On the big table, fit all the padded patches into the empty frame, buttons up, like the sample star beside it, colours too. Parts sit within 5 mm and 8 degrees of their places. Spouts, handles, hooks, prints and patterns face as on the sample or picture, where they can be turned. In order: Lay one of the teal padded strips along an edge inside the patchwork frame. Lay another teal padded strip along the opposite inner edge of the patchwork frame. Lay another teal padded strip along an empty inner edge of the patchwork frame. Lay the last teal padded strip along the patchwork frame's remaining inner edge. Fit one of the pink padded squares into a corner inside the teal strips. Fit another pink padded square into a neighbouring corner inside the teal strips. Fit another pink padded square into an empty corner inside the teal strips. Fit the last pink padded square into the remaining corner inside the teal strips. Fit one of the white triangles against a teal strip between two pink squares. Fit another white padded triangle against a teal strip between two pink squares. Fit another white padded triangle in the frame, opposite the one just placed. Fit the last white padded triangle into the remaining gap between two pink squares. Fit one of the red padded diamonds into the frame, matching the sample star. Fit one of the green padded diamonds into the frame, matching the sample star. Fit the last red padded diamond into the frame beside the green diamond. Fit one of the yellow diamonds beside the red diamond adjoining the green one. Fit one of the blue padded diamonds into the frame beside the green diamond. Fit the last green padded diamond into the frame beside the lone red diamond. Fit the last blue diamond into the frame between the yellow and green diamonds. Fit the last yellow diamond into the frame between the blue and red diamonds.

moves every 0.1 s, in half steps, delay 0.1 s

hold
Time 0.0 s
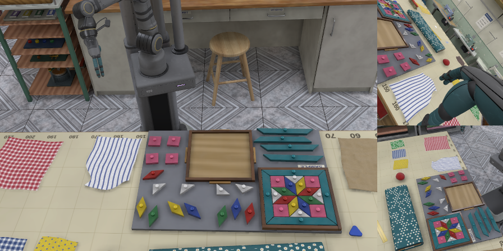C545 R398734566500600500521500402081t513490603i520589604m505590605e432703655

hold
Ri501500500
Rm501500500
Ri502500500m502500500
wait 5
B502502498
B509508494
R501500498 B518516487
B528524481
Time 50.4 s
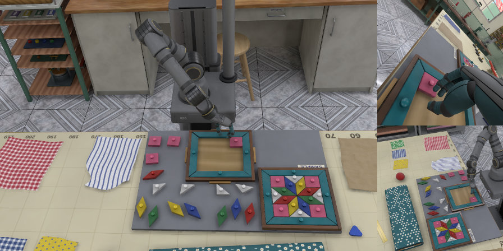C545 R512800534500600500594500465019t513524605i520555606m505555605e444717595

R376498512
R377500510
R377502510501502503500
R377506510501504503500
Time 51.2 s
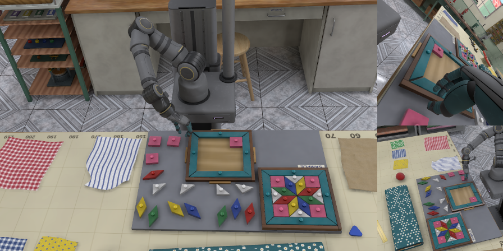C545 R471800538500600499592500462019t513524605i520555606m505555605e434728618

R461532503
R482528500
R494516499500502500500
hold
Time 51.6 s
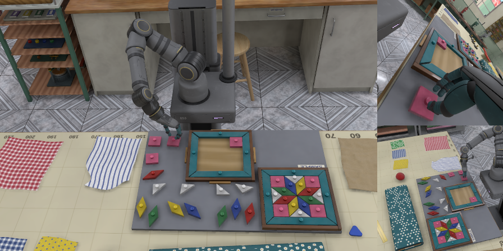C545 R462805539500600500592500461019t513524605i520555606m505555605e432731619

hold
hold
hold
R501506498
R501514498
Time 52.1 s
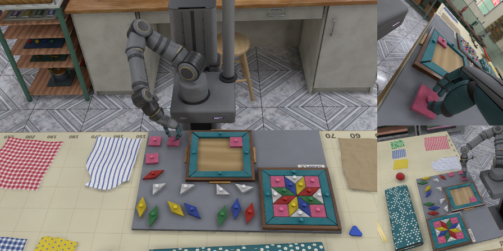C545 R462806539500600500592500460019t513524605i520555606m505555605e432731619

R501522498
R501522498
R501516498
hold
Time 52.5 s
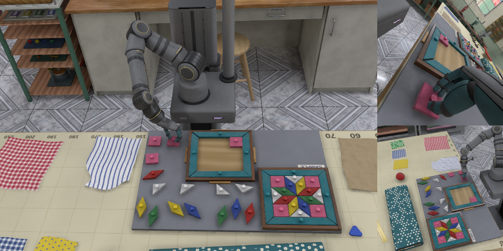C545 R463809539500600500592500460019t513524605i520555606m505555605e431732618

hold
Rt500504500i500496500m500497500
Rt500506500i500494500m500495500
hold
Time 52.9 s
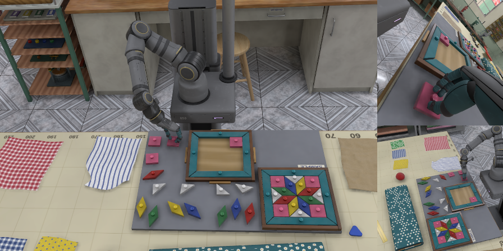C545 R463809538500600500592500460016t513525605i520553606m505554605e431732618

Rt500506500i500494500m500495500
Rt500501500i500494500m500495500
Ri500499500m500495500
Rt500506498i500497498m500499499
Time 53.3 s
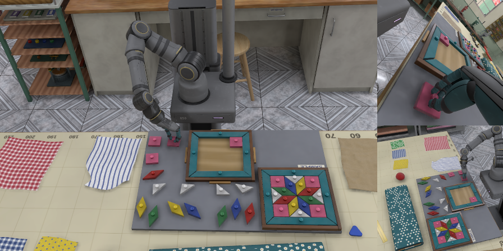C545 R463809538500600500592500460009t513528605i520548607m505549606e431732618

R498502499
R498498499
R499484497m500499499
R504468497
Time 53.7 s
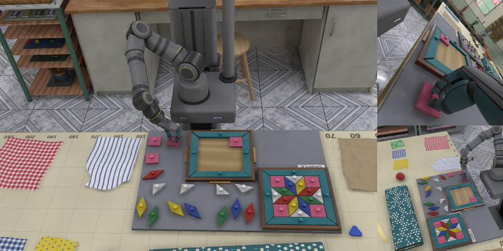C545 R462809538500600500592500460008t512529605i521549605m505550605e431732618

R515454496500498500500
R533452496500494500500
R565458490500492500500
R592468485500490500500
